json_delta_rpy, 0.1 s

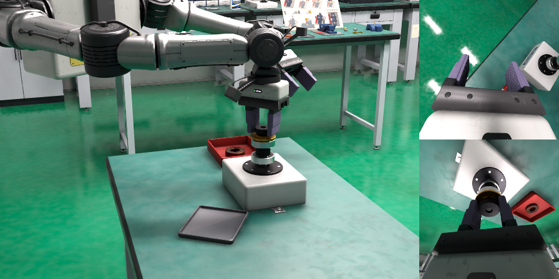R 660 -2 155, 0 0 -100, -98 -19 0, 37. L 580 255 188, 80 2 -60, 3 -100 0, 72. Base. Camera 1361 -901 521, -65 68 -33, 73 69 -2

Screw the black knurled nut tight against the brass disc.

{"right": {"position": {"x": 0.1, "y": -0.2, "z": -0.5}, "rotation": {"roll": 0.0, "pitch": 0.0, "yaw": -4.1}, "grip": 0.00}}
